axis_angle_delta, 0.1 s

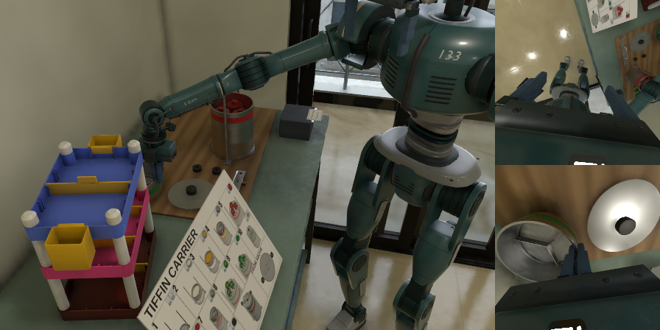R 571 -503 68, 9 6 -99, -60 80 0, 4. L 352 16 587, 0 0 -100, 0 -100 0, 110. Base. Camera 1080 488 916, -53 -61 -60, -75 66 -1

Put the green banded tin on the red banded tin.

right position: 0.1 0.0 0.3; rotation: -0.79 -0.17 -0.59 0.1; gripper: 0.0
left position: 0.0 0.0 0.0
base: 0.0 0.0 0.0
